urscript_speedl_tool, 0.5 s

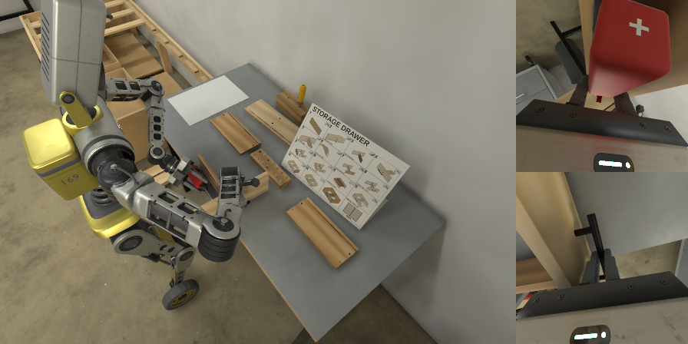R -88 945 531, 0 100 0, 55 0 -84, 11. L -227 953 644, 80 51 -32, 61 -68 42, 42. Base. Camera 1001, 0 80 60, 100 0 0

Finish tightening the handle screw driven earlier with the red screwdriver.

speedl(in_tool([-0.002, -0.001, 0.000, 0.01, 0.01, 0.02]), a=5) # right
rq_move(255) # right
speedl(in_tool([-0.013, 0.001, 0.014, 0.00, 0.00, 0.00]), a=5) # left
rq_move(252) # left
set_base([0.000, 0.000, 0.000])
